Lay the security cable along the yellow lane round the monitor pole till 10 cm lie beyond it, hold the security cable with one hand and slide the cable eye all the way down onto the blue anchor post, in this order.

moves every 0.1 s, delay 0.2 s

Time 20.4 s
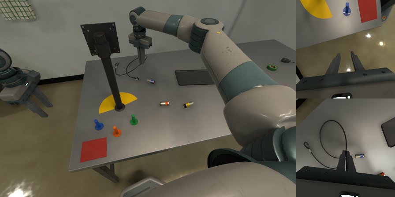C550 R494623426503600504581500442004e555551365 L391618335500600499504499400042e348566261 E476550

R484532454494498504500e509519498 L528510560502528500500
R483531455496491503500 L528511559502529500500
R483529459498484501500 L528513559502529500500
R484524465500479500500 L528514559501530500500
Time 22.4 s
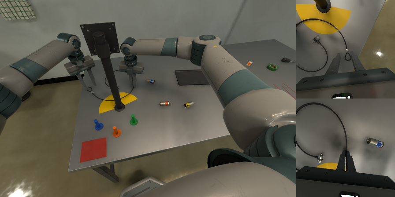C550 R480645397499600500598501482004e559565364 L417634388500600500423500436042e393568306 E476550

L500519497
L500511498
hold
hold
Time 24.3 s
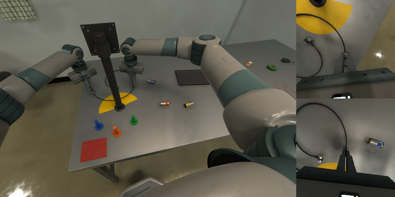C550 R480645397499600500598501482004e559565364 L417646386500600500426500433011e392574304 E476550

hold
R502498502 L501499495500496500500
R504498506501501500500 L503497489500489500500
R507498511500502500500 L505497483500482500500
R508499513500503500500 L506497479500477499500
R509499514500504500500 L507498476500475499500
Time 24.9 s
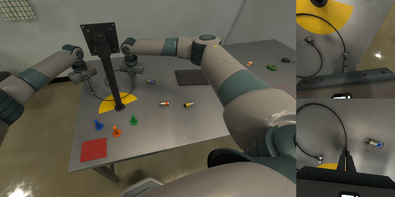C550 R481645398499600500598501482004e559565364 L417646385500600500428500430011e391574303 E476550

R508499514501504500500 L507498475500474499500
R508499513501505499500 L508499474500474500500
R507499512501505500500e495498501 L509499473499475500500
R506499510500505500500 L510499473499475500500
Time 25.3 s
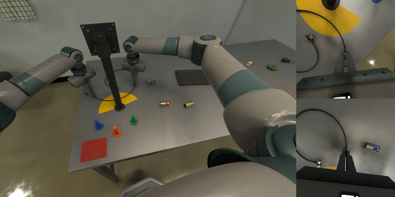C550 R484645402499600500598501478004e560565364 L419645378500600501449501414011e386576299 E476550

R506498509500505500500 L511499474499475499500
R506498507500505500500 L511499475500475499500e491507491
R505499505500506500500 L511499475500475500500
R505499503501506500500 L512499475500475500500
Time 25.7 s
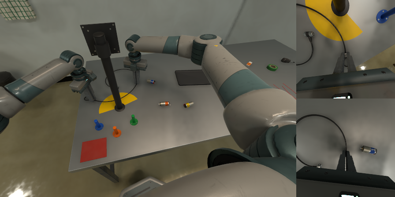C550 R486645406499600500596501473004e559564364 L422645370500600501476501403011e381580295 E476550

R504499501501506500500 L512499475499474500500
R504499500500506500500 L513499475499474499500
R503499499500506500500 L513499475499474499500
R502499498500507500500 L514499475500475499500
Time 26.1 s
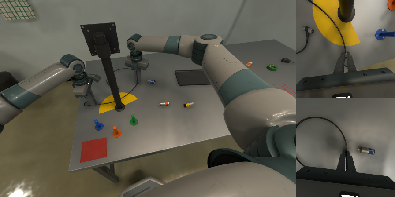C550 R488645408500600501594501466004e560564364 L426645362500600501504501400011e378582291 E476550

R501499497500507500500 L514500475500475500500
R501498496500508500500 L515500474499475500500
R501498495500508500500 L515499475499475500500
R500499494500508500500 L515499474499475500500
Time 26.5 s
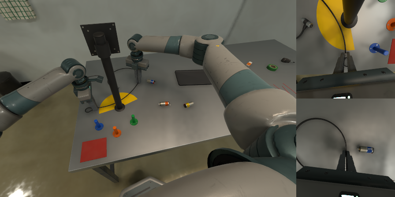C550 R488645408500600500592501460004e561564364 L430646354500600501532501405011e376586288 E476550

R499499493500508500500 L515499474500475500500
R498499491500509500500 L515499474500475500500e499510494
R498498490500509500500 L514499474500474499500e496501496
R498499491500508500500 L512499479500479499500e495494498
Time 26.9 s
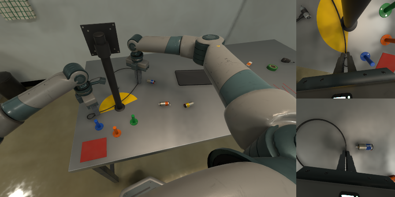C550 R488645407500600501588500453004e562564364 L434646347500600500554500416011e375589286 E476550

L508499487500486499500e496492500
hold
R499499497
hold
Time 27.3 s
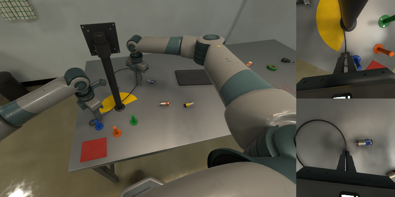C550 R488645405500600501583500444004e562564364 L438646339500600501576501435011e374589285 E476550

hold
hold
hold
hold
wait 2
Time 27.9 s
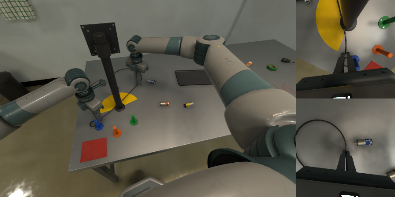C550 R488645404500600501583500444004e562565364 L438646339500600500577500436011e373589285 E476550

R498499496 L502486500497500497500
R497499495 L502473500493499494500e500480509
R496500493499502501500 L503460500489496492500e498469512
R496499493499503501500 L504457500488493492500e498461514
R497499494499504501500 L506464499490487494500e498463512
R498499496500506500500 L507473498493482497500e499471509
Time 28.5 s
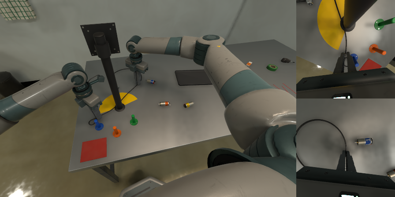C550 R487646404500600501583500444004e562565364 L438640338504600494578493438011e373584286 E476550

R498499498500507500500 L509484497495480500500
R499499499500509500500 L511491496497481501500
R499498501500509500500 L512499495498487501500
R500499502500508500500 L512503496
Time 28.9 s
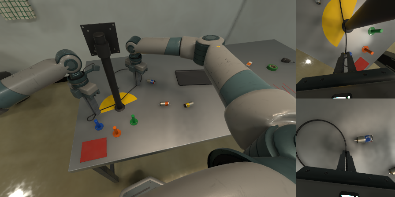C550 R487646403500600501579501439004e562565364 L440630338510598485587484453011e372574290 E476550

R501499502 L509508497501497500500
R501499501 L506511498
R501498500 L503514499503499501500
R501498500 L501516500504500503500
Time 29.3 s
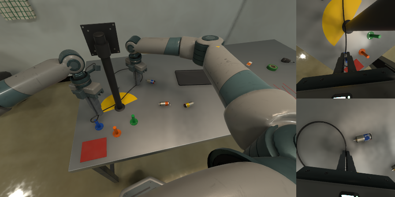C550 R487646404500600501573500432004e561565364 L444631336510598484592484463011e374574291 E476550

R501498501 L500519500507500505500
R501499501 L500522501510500506500
L500523501511500507500
R501499499 L500523500510500506500
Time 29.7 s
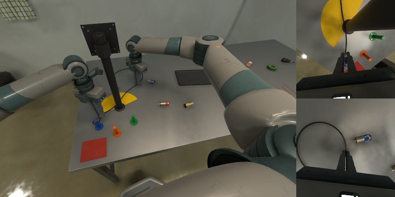C550 R487646404500600501573501432004e562565364 L444636336508599488592488463011e374577290 E476550

L500519499507500505500
L500515500
hold
R500499499 L500504500
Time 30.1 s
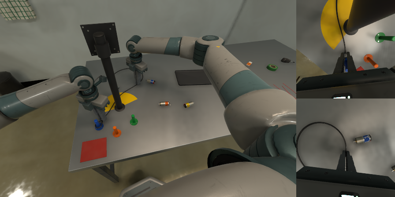C550 R487646405500600501573500432004e562565364 L444643336501600499593499463011e374580289 E476550

hold
hold
hold
L500500499500500500525
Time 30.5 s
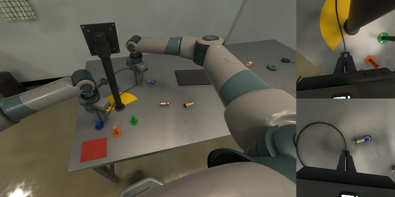C550 R487646405500600501573500432004e562565364 L444646337500600500593500463011e374582289 E476550

hold
hold
R500498499500501500500 L500499498
R499498499500500500500 L500497498
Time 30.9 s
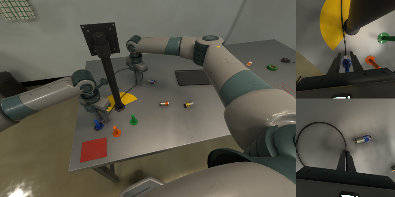C550 R487646405500600501573500432004e562565364 L444646337500600500593500463036e374582289 E476550

R496498501500494500500 L500490498
R491499503500487500500 L500481499
R488499505500482500500e480499501 L500472499
R486499505500480500500e480499500 L499467498
R486498505501479500500e481498500 L498463495
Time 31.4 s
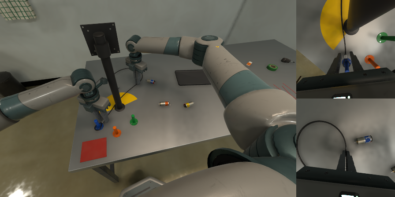C550 R487645405500600500575500434004e560565364 L444645336500600500593500463036e374581289 E476550

R485498504501479500500 L497461492
R485499504500479500500 L496459488
R485499504500478500500 L495460484e490475497
R485499504500478500500 L492462479e485465493
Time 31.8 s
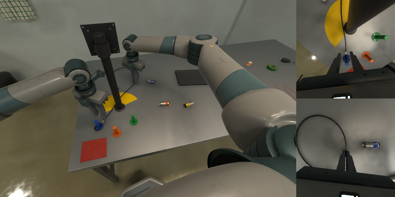C550 R482646407500600501589500455004e555564364 L444633336500600500593500463036e373574290 E476550

R486499503500479501540 L490465473500500500500e481464488
R489498501500485501540 L488470468e478469483
R494499499500492500540 L488474466e479480481
R498499499500497500515 L488480469
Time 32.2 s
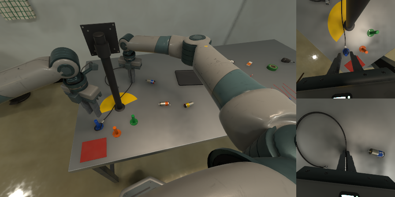C550 R477646409500600500597500478009e549565364 L441621330500600500593501463036e369564288 E476550

R500497500 L490484474
R501485500 L494490483
R503470502 L497495490
R509456510
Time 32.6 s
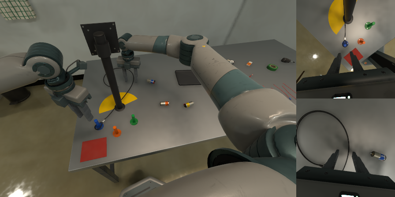C550 R476645410500600500599500485055e547564364 L437613320500600501593500463036e363558283 E476550

R517450521e504474501
R526450531e503473501
R531452538e498475501
R534457541e495479501
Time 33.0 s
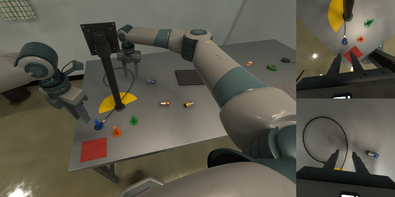C550 R478634413500600500599500485055e549559365 L436612318500600500593500463036e361557281 E476550

R532462540 L501499499
R523474528
R513486515
hold
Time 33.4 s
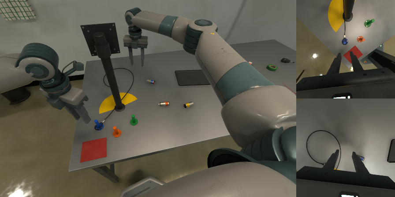C550 R488620425499600500599501485055e549552365 L436613318500600500593500463036e361558281 E476550

hold
R501498499
hold
hold
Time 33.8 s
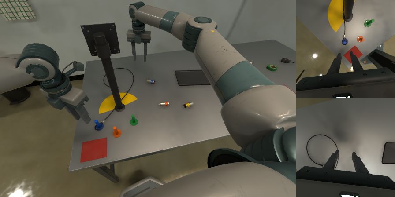C550 R492617429499600500599500485055e548550365 L437613318500600500593500463036e362558281 E476550

hold
R500498498
hold
hold
